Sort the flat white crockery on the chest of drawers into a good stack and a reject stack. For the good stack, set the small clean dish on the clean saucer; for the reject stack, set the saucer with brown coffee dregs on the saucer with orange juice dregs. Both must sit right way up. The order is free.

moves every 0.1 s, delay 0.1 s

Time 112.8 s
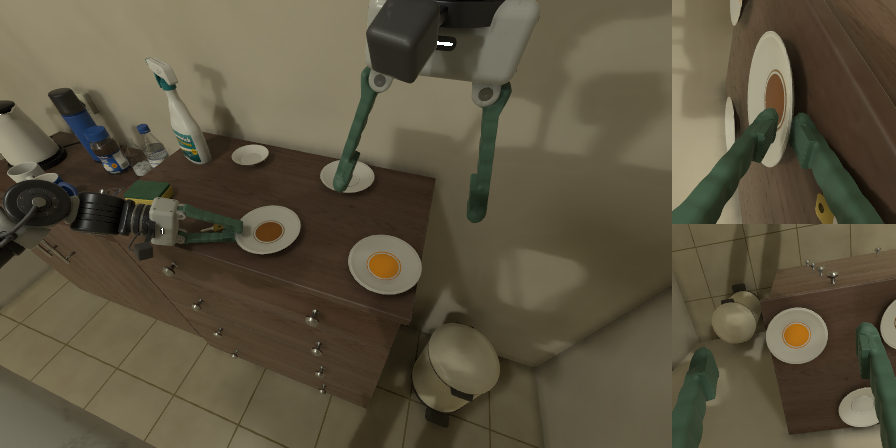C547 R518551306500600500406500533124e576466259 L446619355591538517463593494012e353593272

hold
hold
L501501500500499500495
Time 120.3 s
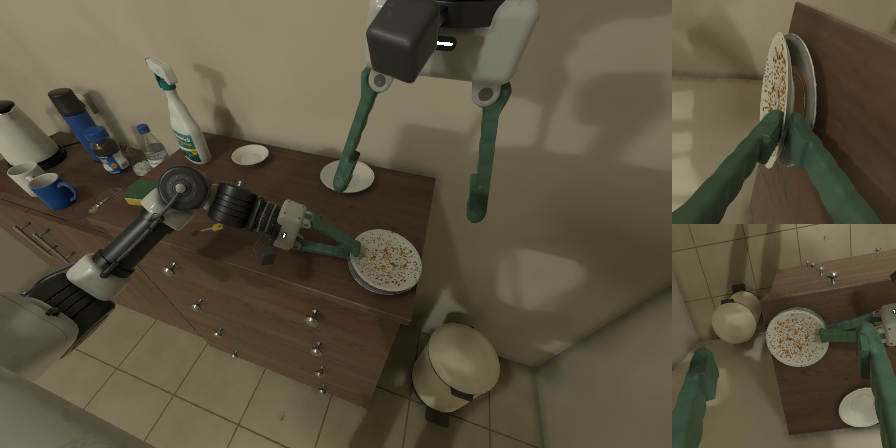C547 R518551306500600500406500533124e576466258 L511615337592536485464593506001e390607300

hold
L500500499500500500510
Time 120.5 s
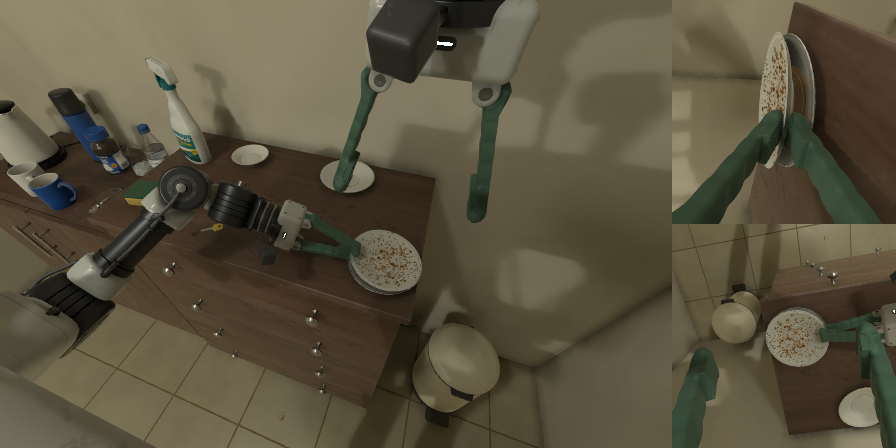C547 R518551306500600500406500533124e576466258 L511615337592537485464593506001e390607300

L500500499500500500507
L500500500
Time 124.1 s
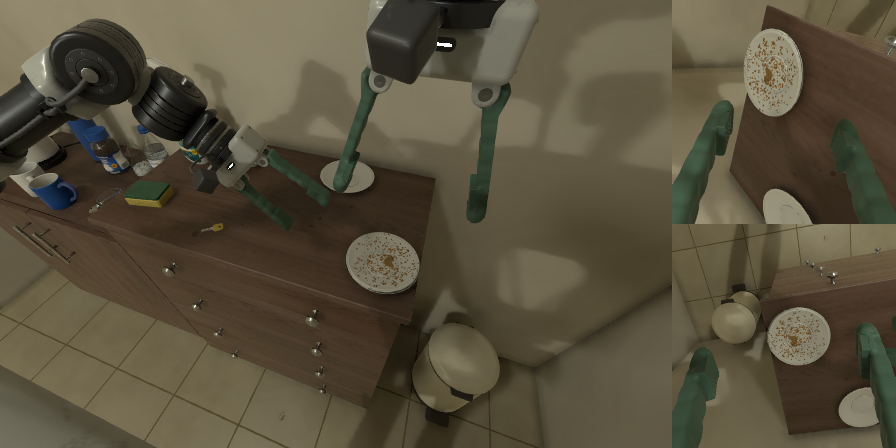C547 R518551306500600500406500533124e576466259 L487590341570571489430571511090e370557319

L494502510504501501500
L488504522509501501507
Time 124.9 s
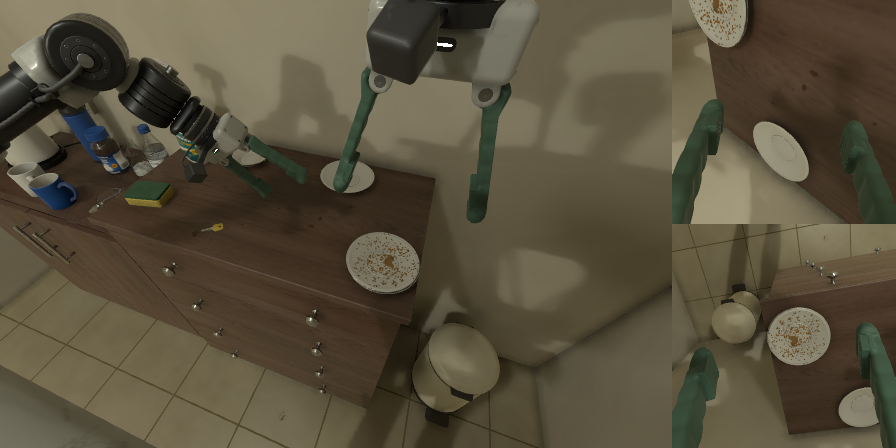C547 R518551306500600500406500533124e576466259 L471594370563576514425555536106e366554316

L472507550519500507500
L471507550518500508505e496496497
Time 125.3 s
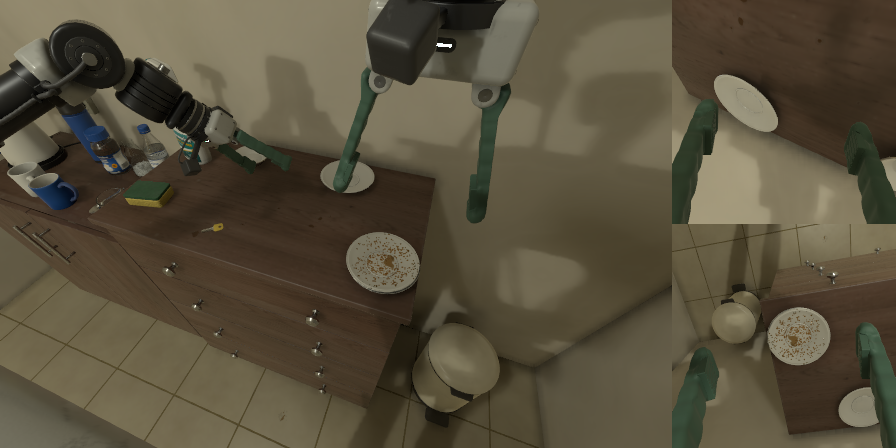C547 R518551306500600500406500533124e576466259 L460597388557576531421539548115e365553316

L473507550517500509500
L472506550516500509504
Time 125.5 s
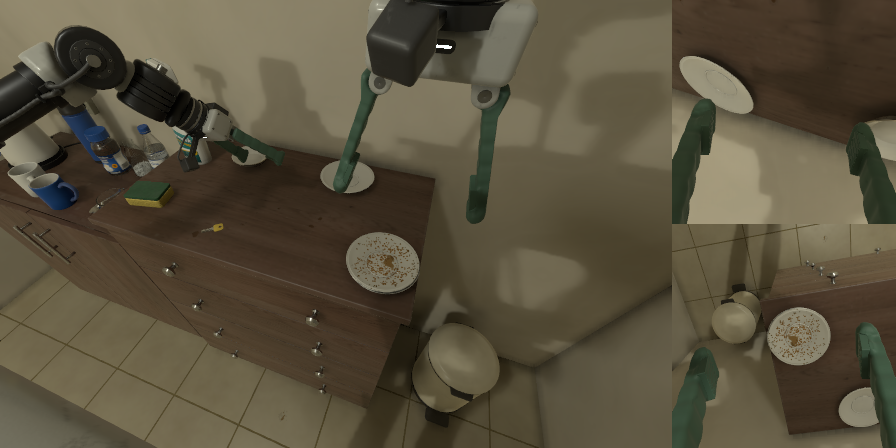C547 R518551306500600500406500533124e576466259 L454599399552576540420527553119e365553315

L472507550516500510500
L473510548514499509500
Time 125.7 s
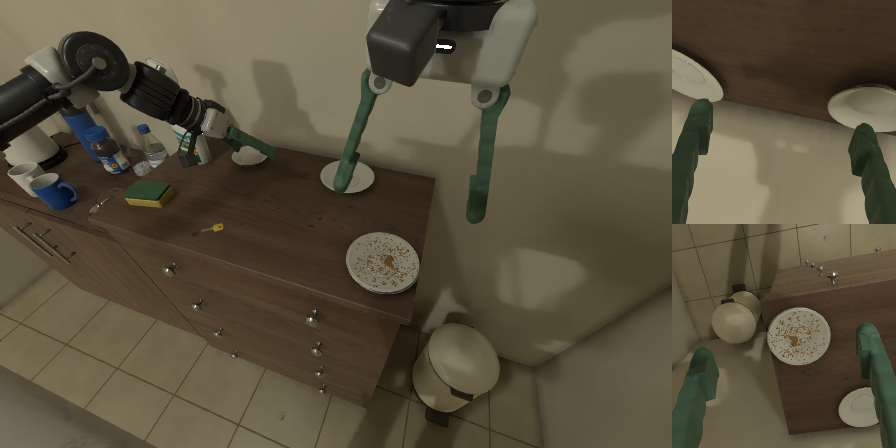C547 R518551306500600500406500533124e576466259 L448600409547574548419515556123e366553316

L475515545510499507500
L477518541507499505500e510505507
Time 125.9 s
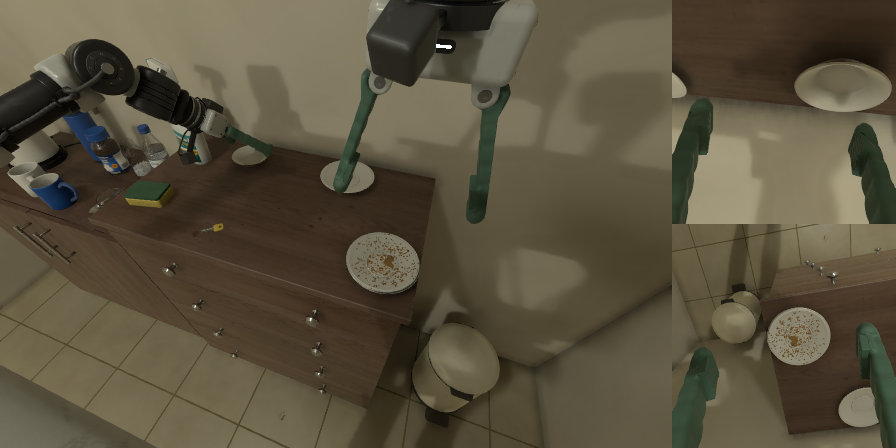C547 R518551306500600500406500533124e576466259 L442602420542572555418505557123e367554317

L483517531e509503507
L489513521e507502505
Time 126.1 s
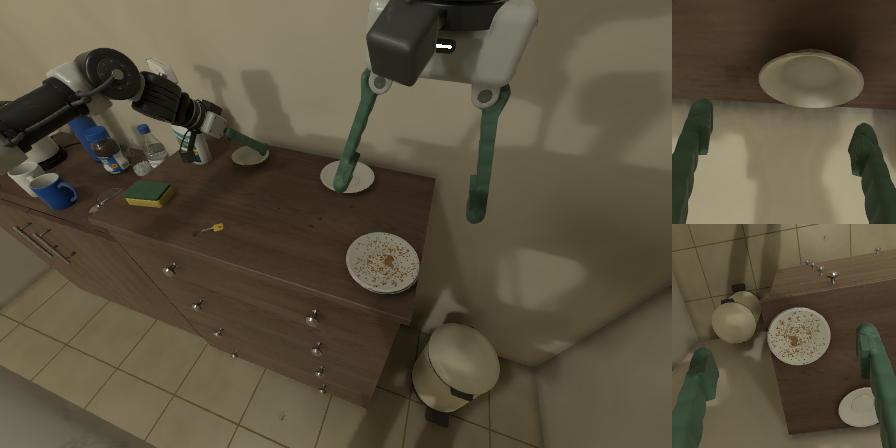C547 R518551306500600500406500533124e576466259 L437606428540571558418500557123e369555318

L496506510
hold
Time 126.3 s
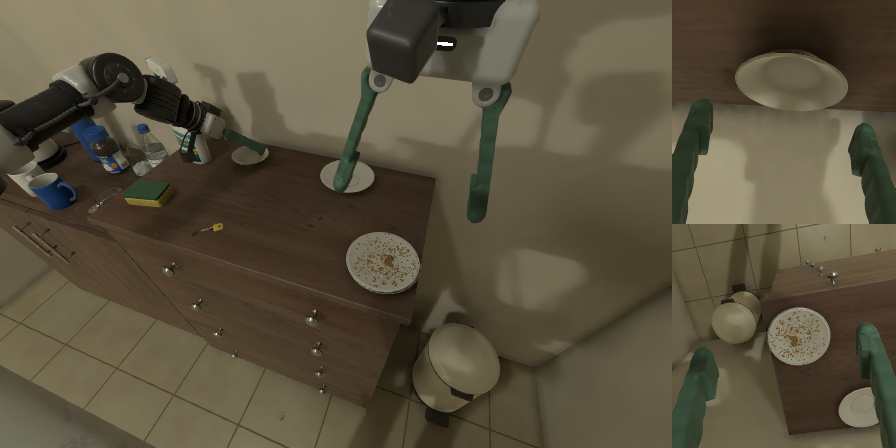C547 R518551306500600500406500533124e576466258 L435608431540571558418500557123e371555320

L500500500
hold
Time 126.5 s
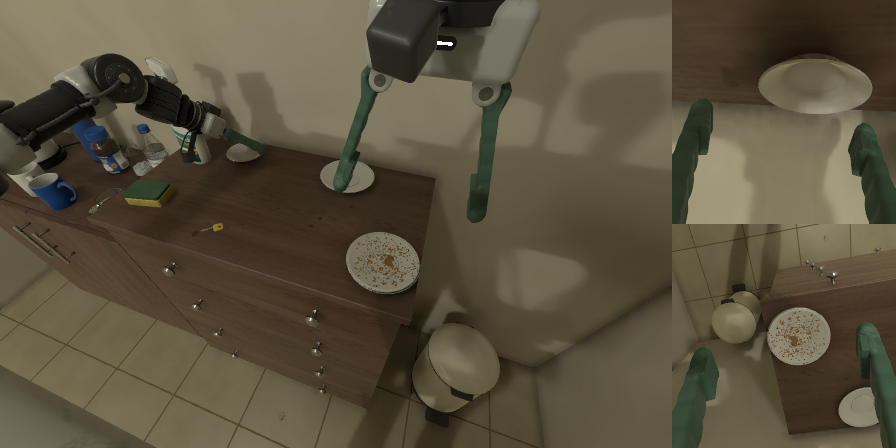C547 R518551306500600500406500533124e576466259 L435608431540571558417500556123e371555320

hold
L498501503498497501500
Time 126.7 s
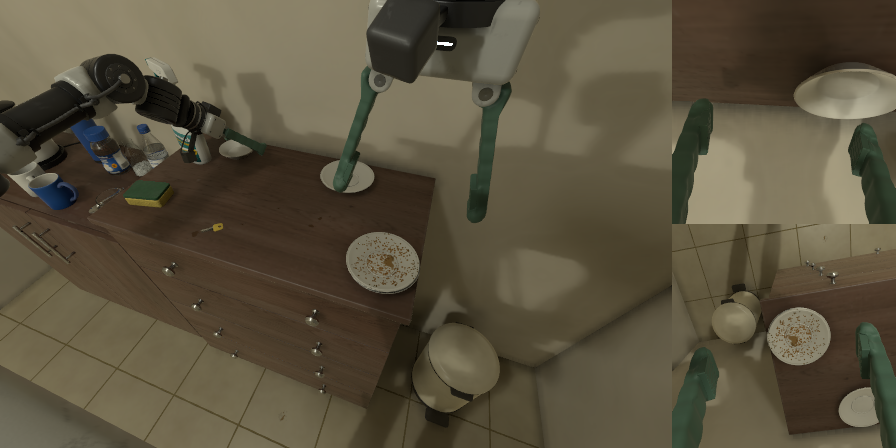C547 R518551306500600500406500533124e576466259 L435608431540571558417500556123e371555320

L495502506496493501500
L493502510494489502500
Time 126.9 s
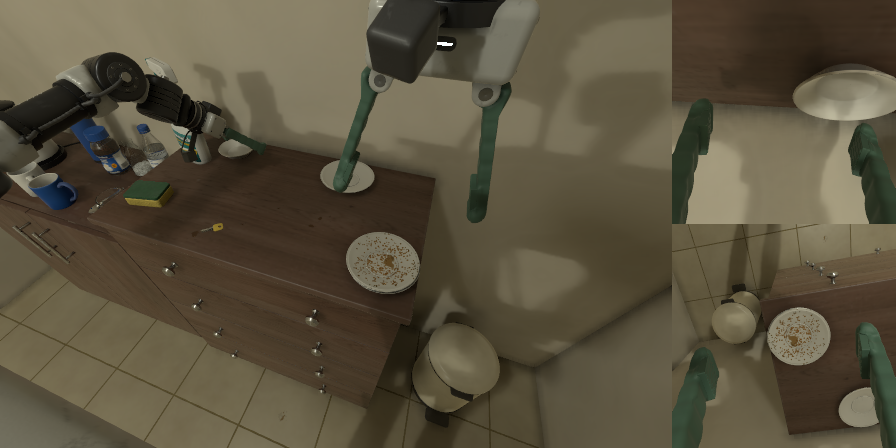C547 R518551306500600500406500533124e576466259 L435608432537572558416500554123e372555321

L490503513493487503500
L489502515492485504500
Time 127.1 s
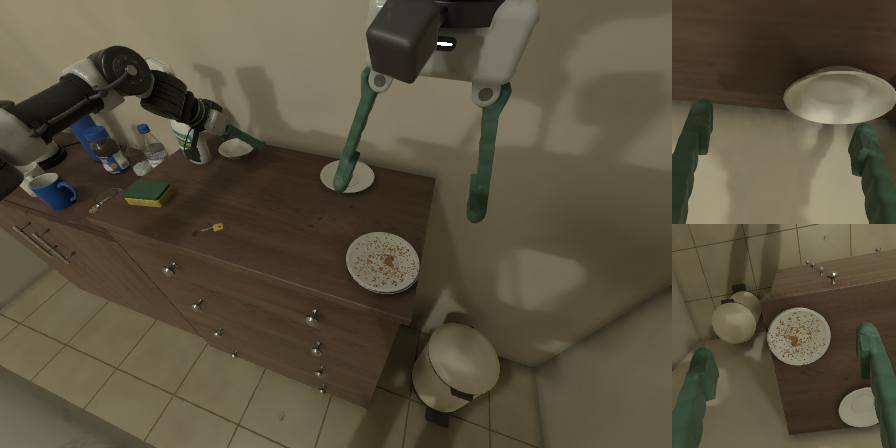C547 R518551306500600500406500533124e576466259 L433609435532575558411502546123e375554323

L488503515491484504500
L489502514491485504500
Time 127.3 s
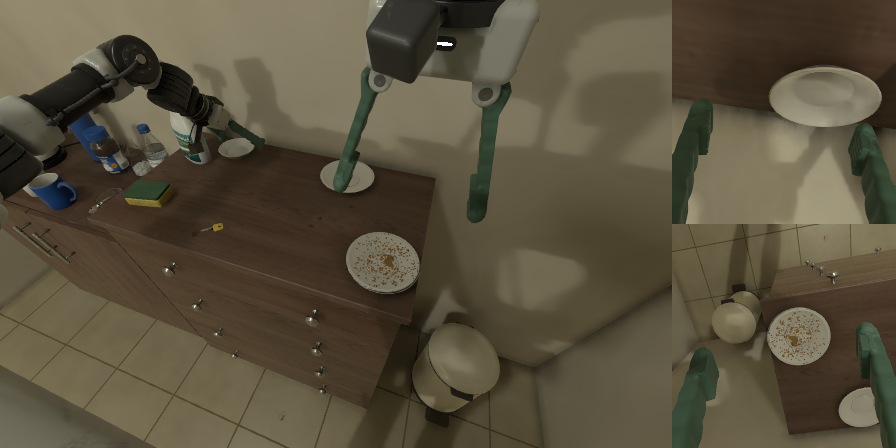C547 R518551306500600500406500533124e576466258 L430610438523580556407502536123e381553326

L490502512492486504500
L493501510494489503500
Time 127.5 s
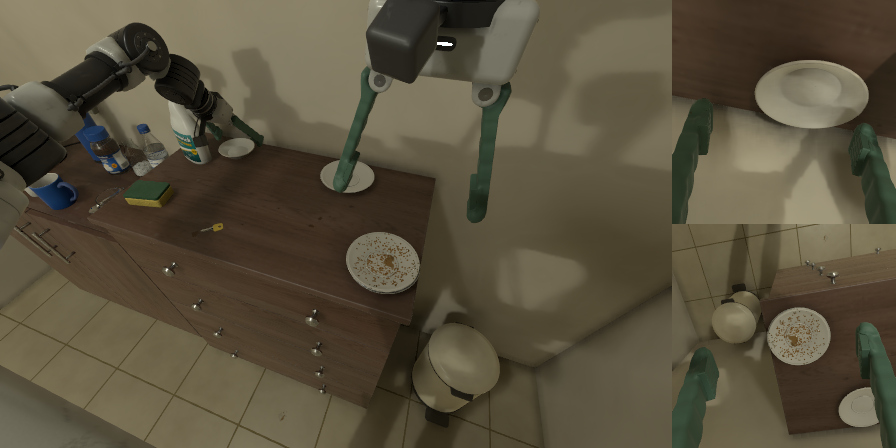C547 R518551306500600500406500533124e576466258 L428610441516584553404502526123e388550331

L495501506496492503500
L496501503
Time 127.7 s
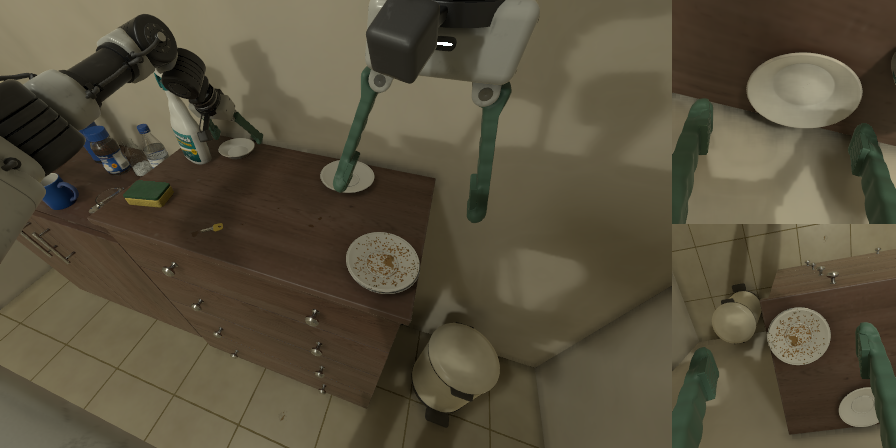C547 R518551306500600500406500533124e576466258 L426611442511586550402501519123e395547334

L498501501499498501500
hold
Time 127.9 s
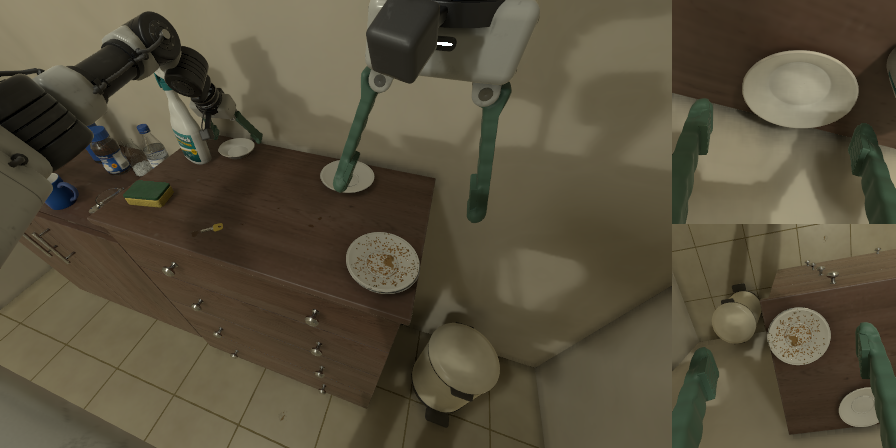C547 R518551306500600500406500533124e576466258 L426611443508587549401500517123e398546335

L501499500
L500500500
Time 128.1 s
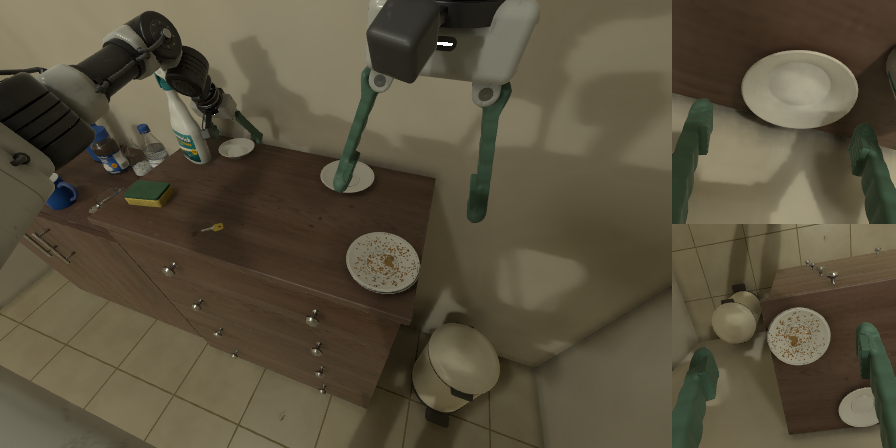C547 R518551306500600500406500533124e576466259 L426611443508587549401500516123e399546335

L497505501
L495512502
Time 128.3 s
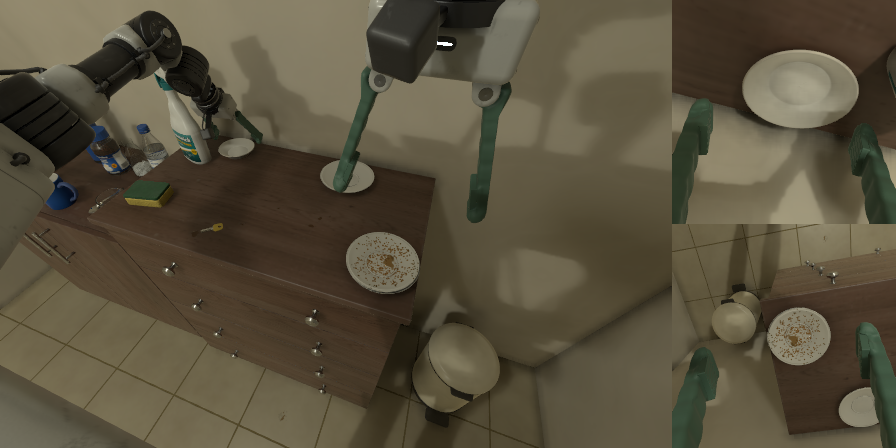C547 R518551306500600500406500533124e576466259 L426611443508587549401500516123e399546335

L495516502
L497517502
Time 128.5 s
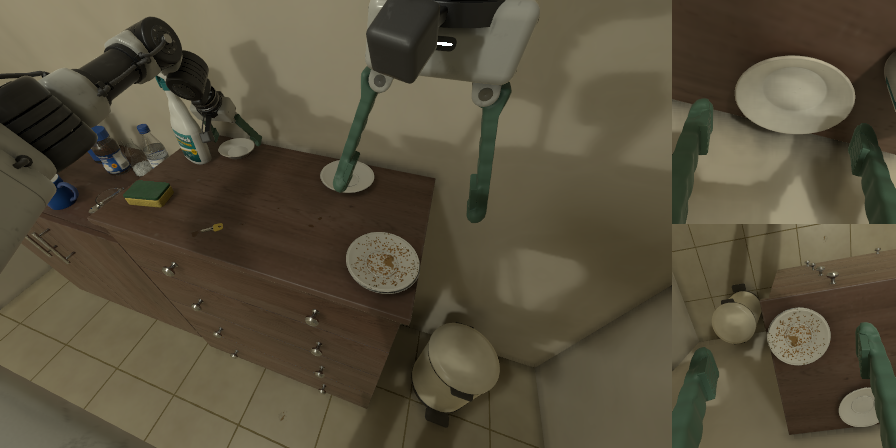C547 R518551306500600500406500533124e576466259 L425614443508587549401500516123e399547335

L499515500
L500511500
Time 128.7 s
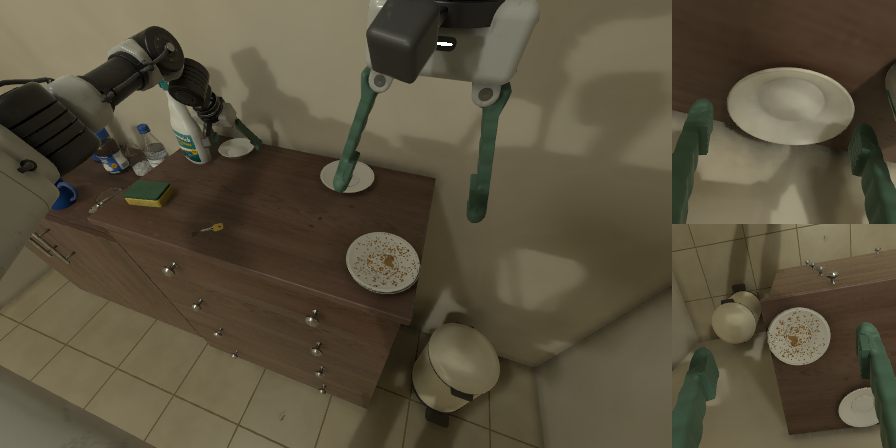C547 R518551306500600500406500533124e576466258 L424618444508587549401500516123e399548335

L499506500
hold
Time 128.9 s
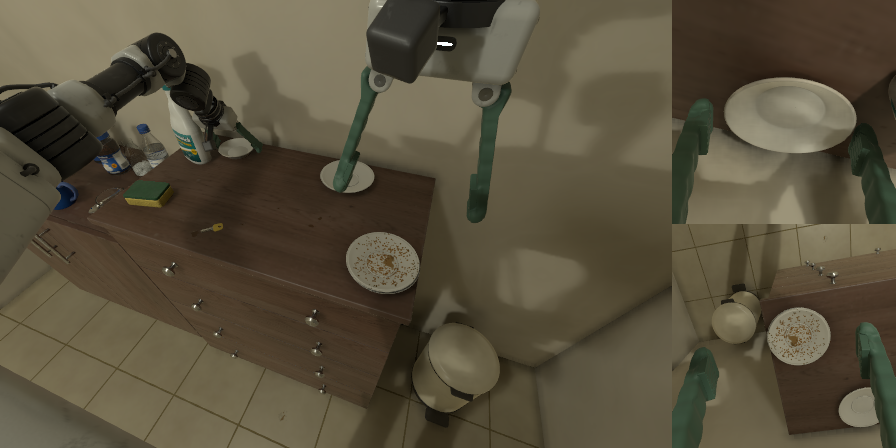C547 R518551306500600500406500533124e576466258 L424619444508587549401500516123e399550335

L500500500
hold
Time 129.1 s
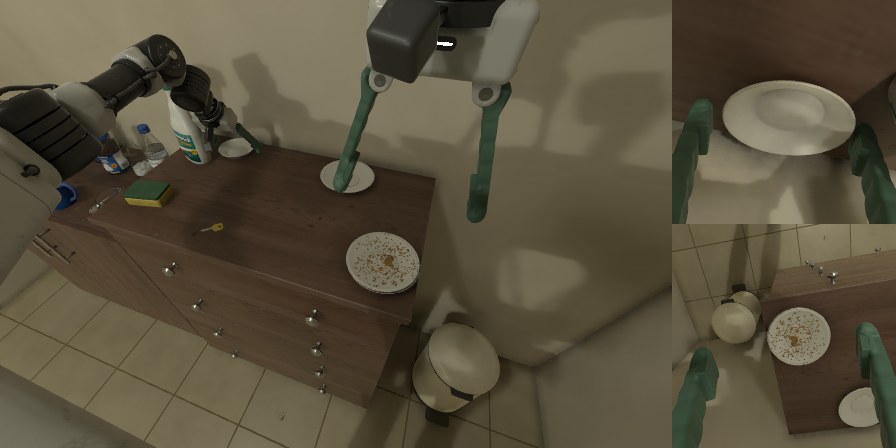C547 R518551306500600500406500533124e576466259 L424620444508587549401500516123e399550335

L500500500500500500473
hold
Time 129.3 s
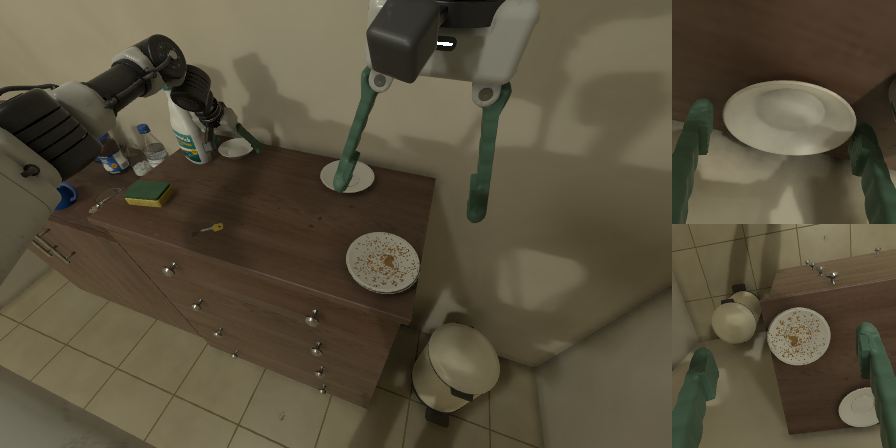C547 R518551306500600500406500533124e576466259 L424620444508587549401500516123e399550335

hold
hold
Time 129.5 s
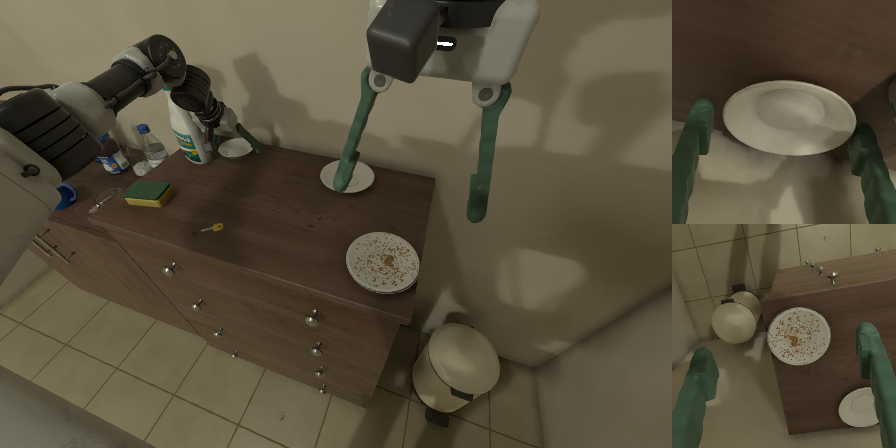C547 R518551306500600500406500533124e576466259 L424620444508587549401500516112e399550335

hold
hold
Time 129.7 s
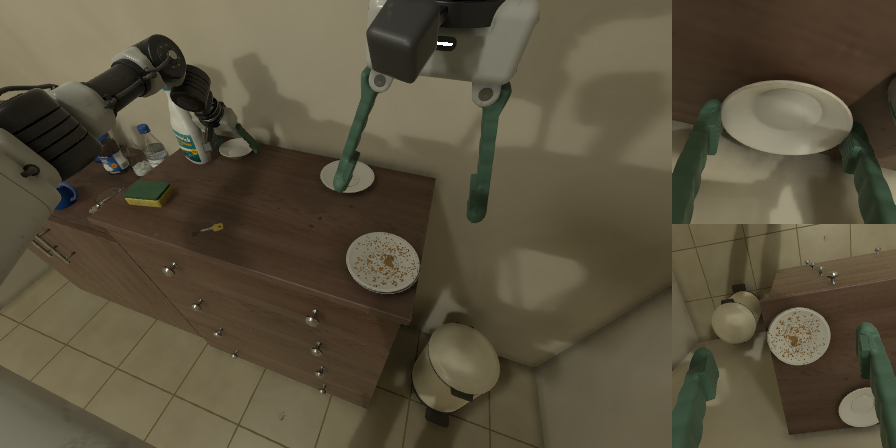C547 R518551306500600500406500533124e576466259 L424620444508587549401500516106e399550335

hold
hold
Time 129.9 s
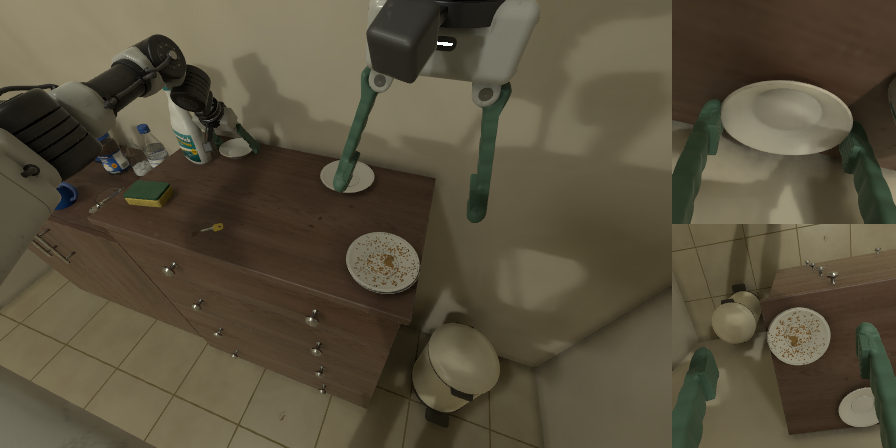C547 R518551306500600500406500533124e576466259 L424620444508587549401500516105e399550335

L500498500
L500491500
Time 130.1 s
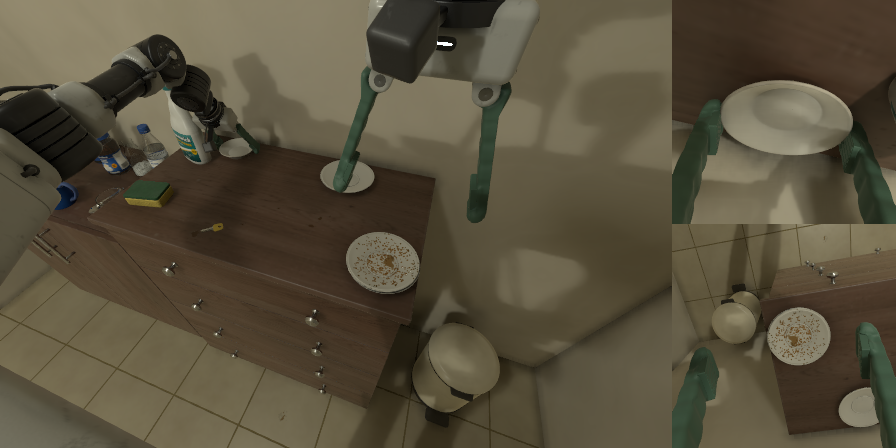C547 R518551306500600500406500533124e576466259 L424620444508587549401500516105e399550335

L500483500
L500480500
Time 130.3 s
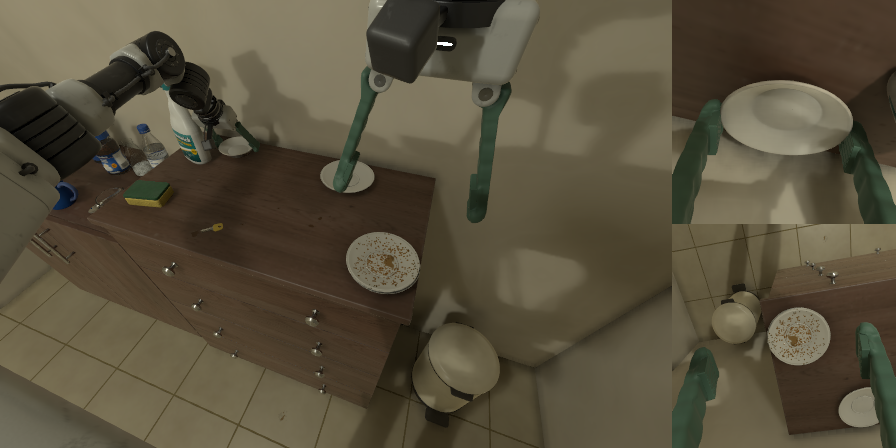C547 R518551306500600500406500533124e576466258 L424617444508587549401500516105e399549335

L501482500
L501489500
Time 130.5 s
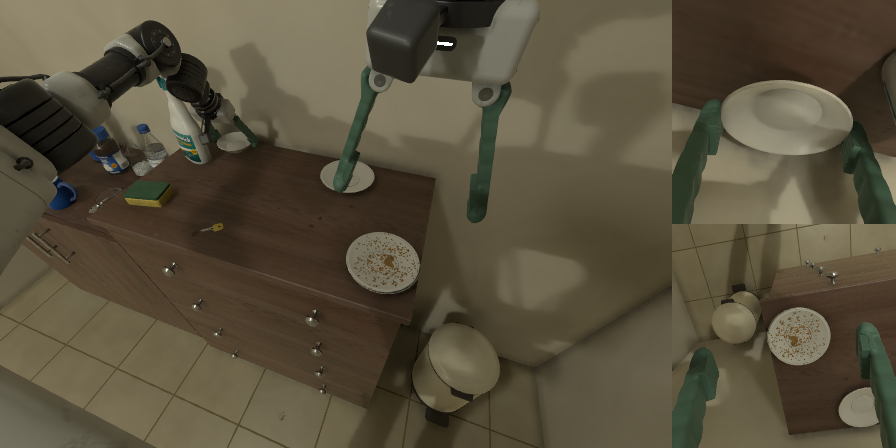C547 R518551306500600500406500533124e576466259 L424613444508587549401500516105e399547335

hold
hold
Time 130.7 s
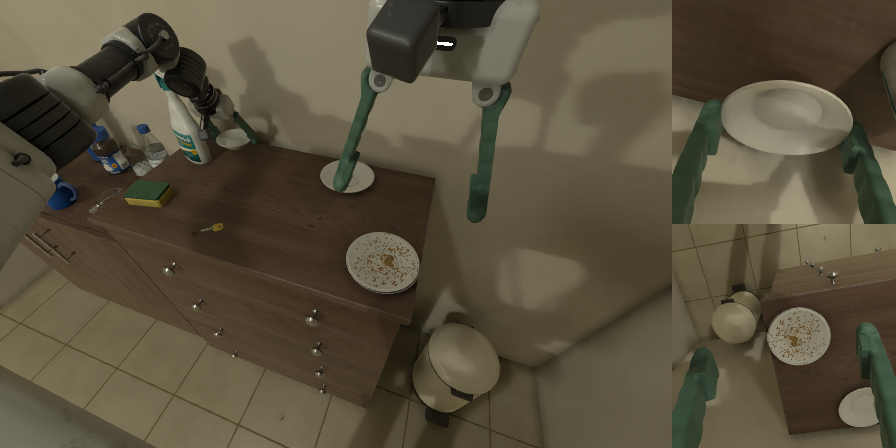C547 R518551306500600500406500533124e576466259 L424612444508587549401500516105e399546336

L509495496500502500500
L521490491500504500500
